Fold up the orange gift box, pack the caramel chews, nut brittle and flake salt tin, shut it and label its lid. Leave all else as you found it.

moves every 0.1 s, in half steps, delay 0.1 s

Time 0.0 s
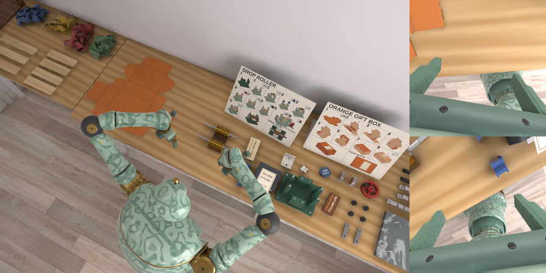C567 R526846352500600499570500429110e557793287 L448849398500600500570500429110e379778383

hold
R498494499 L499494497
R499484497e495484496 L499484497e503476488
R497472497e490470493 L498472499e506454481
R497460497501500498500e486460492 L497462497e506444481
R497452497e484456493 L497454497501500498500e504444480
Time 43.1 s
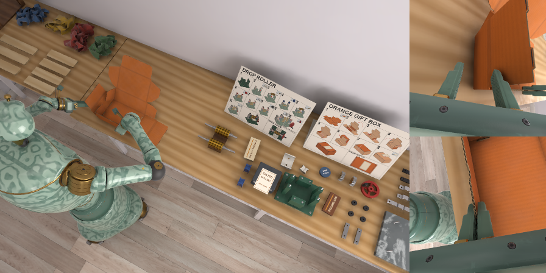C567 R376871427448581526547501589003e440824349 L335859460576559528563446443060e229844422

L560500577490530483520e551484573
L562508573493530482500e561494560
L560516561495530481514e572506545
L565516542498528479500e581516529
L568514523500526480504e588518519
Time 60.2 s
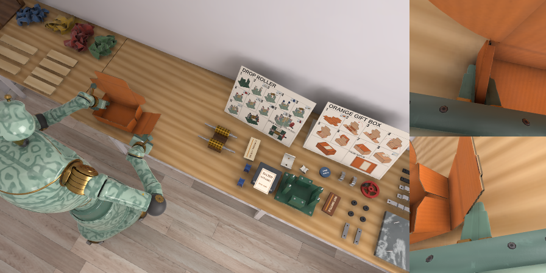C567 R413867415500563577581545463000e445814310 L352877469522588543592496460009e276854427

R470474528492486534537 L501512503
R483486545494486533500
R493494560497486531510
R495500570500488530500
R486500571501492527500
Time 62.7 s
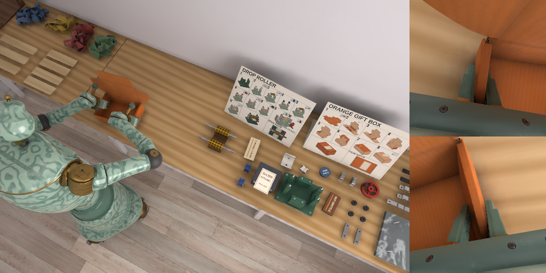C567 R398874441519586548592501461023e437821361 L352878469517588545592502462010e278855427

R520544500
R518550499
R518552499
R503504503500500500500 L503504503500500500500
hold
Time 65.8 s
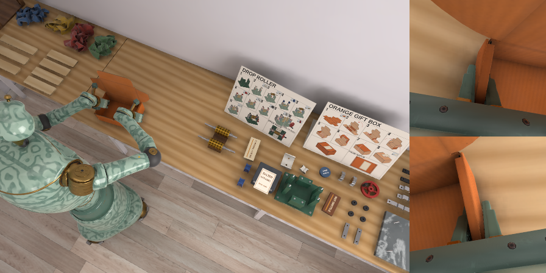C567 R402878447517588545594499467016e435821364 L352878470516588545594500467009e277853429

Le469478541
hold
hold
R504520502503502497514 L503510499506504496521
R504516502 L503506499
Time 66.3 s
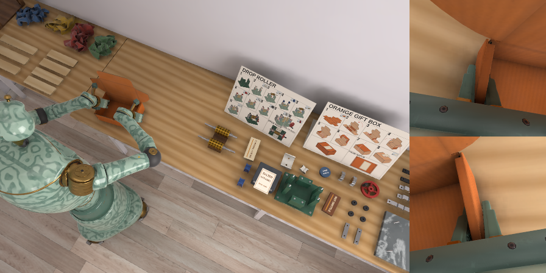C567 R402878447517588545594499467016e435822364 L352877470516588545594500467027e275850434

R503508499503500497515 L499498497506502496505
R499486488e510492491 L494474484
R492460474e516480488 L489444471e503506488
R485430460 L484418456e521510477
R484416452502500501504 L482408451502504501505e542518459
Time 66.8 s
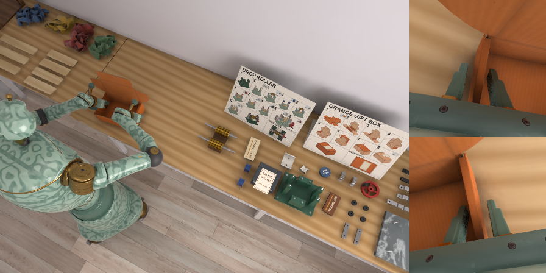C567 R400870442518587546594498467031e438818362 L350867464518587547594499465032e276852431

R493422447497492501500 L487426464501516507500e543516462
R504434445496482500500 L494448480500528511500e535508474
R517454446493474501500 L499468488499534513500e514492508
R525470448490468502505 L501478494499536513505e486472551
R528478451490466502500 L500484496499536513500e470458572
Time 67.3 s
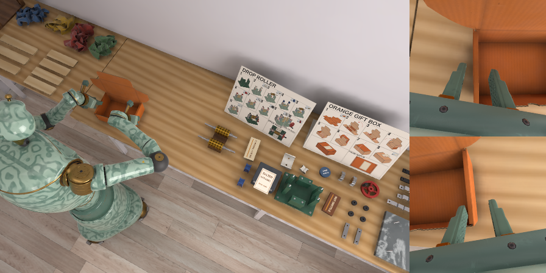C567 R403854428508589545599499484040e447807350 L348853458522588542582507443042e281851431

R530478452490466502500 L499486497499536513500e471454570
R530480452491466500500 L500486496497536512500e475452561
R530480452491464500504 L500484496497536512505e478452556
R530480452490466502500 L500484496497536512500e483452549
R530480452490466502500 L502486496497538512503e484452546
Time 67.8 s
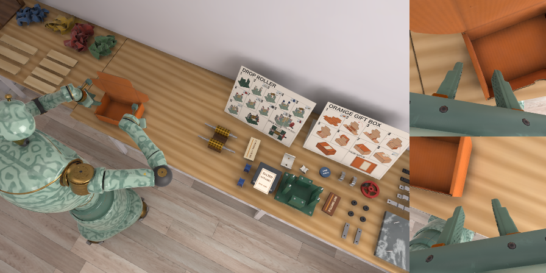C567 R411848416493592538599500517044e452800333 L348849457524591533557514419047e275838447

R532478453490466502500 L502486496498538510500e487452540
R530478452490466502504 L500484496498536510500e488452536
R530480452490466502500 L500484496499536513500e492450534
R530480452490466502500 L500486496499536513505e498460525
R527482457491470500500 L502486496497536512500e502476514
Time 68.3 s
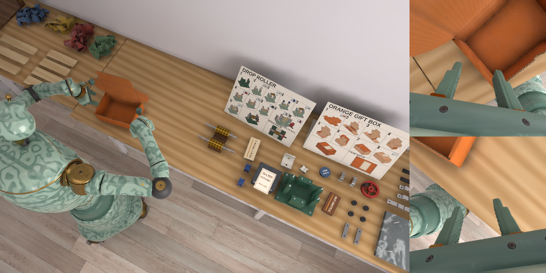C567 R419843403481595526588505547048e452794320 L348845456523595523523518404055e272826456

R521486468494476499500 L500484496497536512500e508484508
R511492481496486500500 L500484496500536511500e507478510
R503498493497496501503 L500486496500536511505e504468517
L500486496499536513500
L501486498499536513503
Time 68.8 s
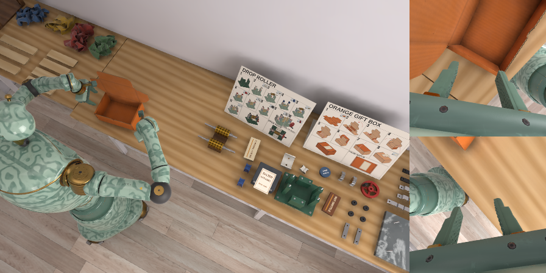C567 R422841399478595521582507557051e452793317 L348842455518597515488517402060e274819460

L502484496499536513500
L500484496499536513500e508466512
L500484496500536511500e508466512
L500486496498536510505
L500486496499536513500e511470509
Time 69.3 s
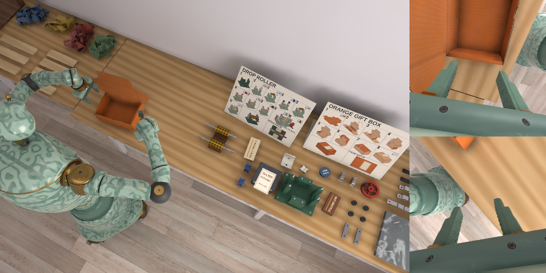C567 R422841399478595521582507557051e452793317 L349838455511599508453513413068e277811463

L502486496499536513500e513464510
L503486497500536511500e511464509
L503488499502536510505e513470506
R498498499 L503490503502536510500e512476503
L503492503502536510503e512476503
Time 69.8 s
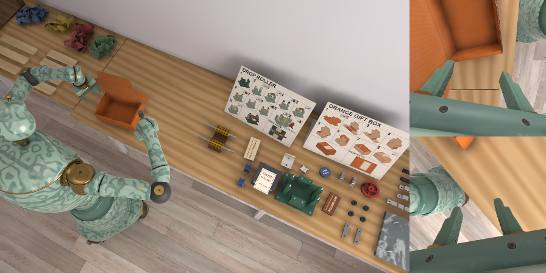C567 R422841399478595521582507557051e452793317 L349834454503600506425506434073e281803465

L506494507505536509500e514482502
L508496508506536507500e513484501
L507496510506536507500e511480500
L508498512508536506505e509488500
L510500513508538506500
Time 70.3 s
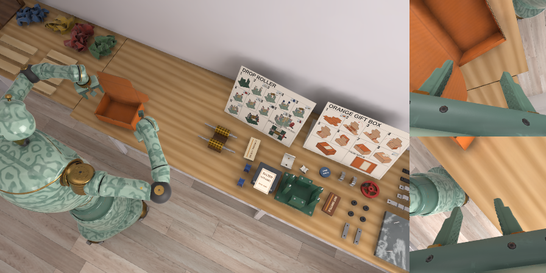C567 R422840399478595521582507557051e452793317 L351833457499599511407503464081e284798465

L511502516509536504500
L512502518510536502500e508508497
L512504518510536502504e503500499
L511504516508532501500
L508502512506526501500
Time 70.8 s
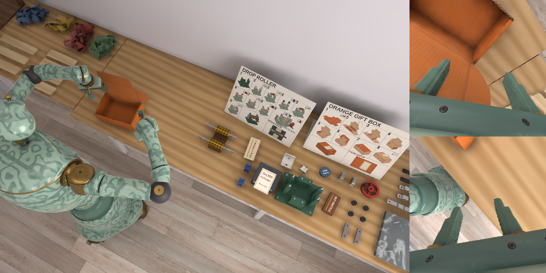C567 R422840399478595521582507557051e452793317 L355834462501598519400501497085e286799464

L503502508504514502500
L501500503502504501500
hold
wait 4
R499498497
hold
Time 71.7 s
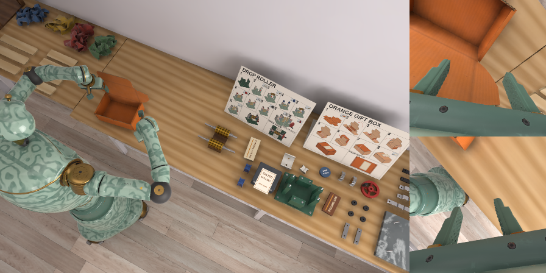C567 R422841399478595521582507557051e452793317 L355835463501598521400500504085e286801464

hold
R501500498
hold
B500499499
B501494498
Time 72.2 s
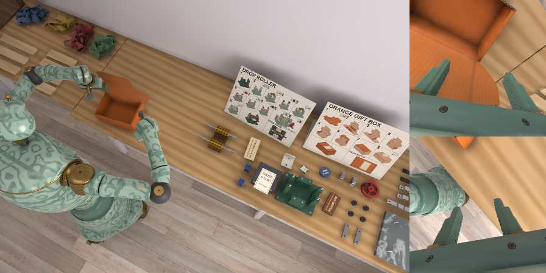C567 R422841398478595521582507557051e452792316 L355835463501598521400501504085e287801464

B503488496
B505482494
B506476491
B507470489
B509464487
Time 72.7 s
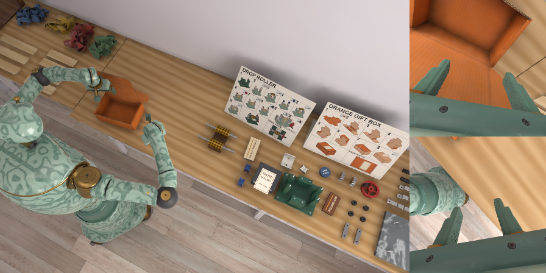C567 R435840392478595522584507554051e462792309 L369835458502598521400501507085e301801461

B510458486
B511454484
B512449482
B512445481
B513442480
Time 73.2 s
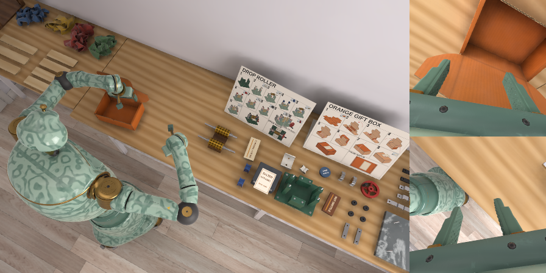C567 R463841376480595523587507549051e485792292 L402835447503598521401501513085e334801454

B514439478
B514437477
B515435477
B515434477
B515433477
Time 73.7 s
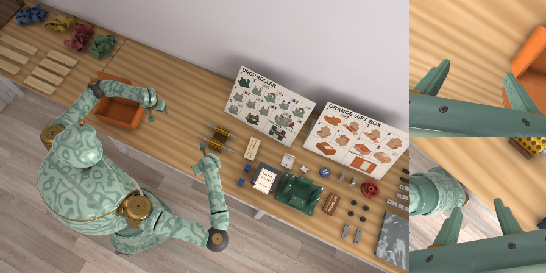C567 R499841352482595525591507541051e513792266 L444835428505598520402500522085e377801441

B515433477
B515435477
B515436477
B514438478
B513441479
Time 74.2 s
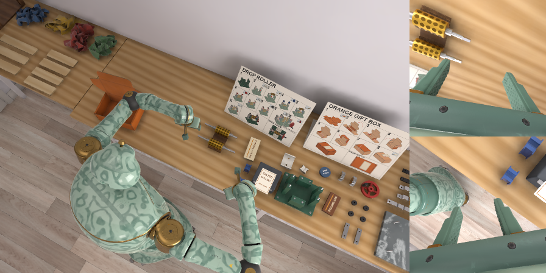C567 R533841325484595526594507533051e540792238 L486835405507598520405500530085e419801424

B513444480
B512447482
R497498501498500499500 B511451483
B510457485
B509462487
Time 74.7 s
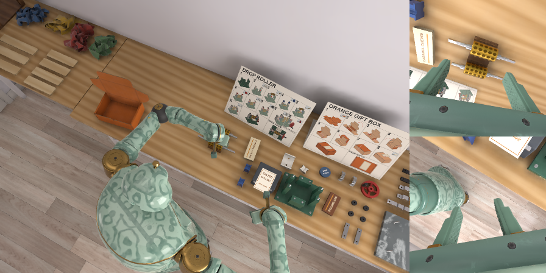C567 R557841303486595527596507527051e556792218 L514835385508598519407500536085e446801410

R497498503 B508467488
B507473490
B505479493
B504485495
B502491497
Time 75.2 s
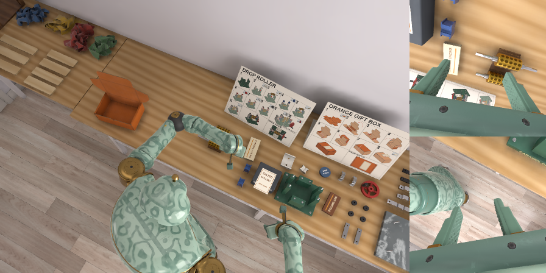C567 R570841289487595527597507524051e569792202 L531835373509598519408500539085e467801399

hold
hold
hold
hold
hold
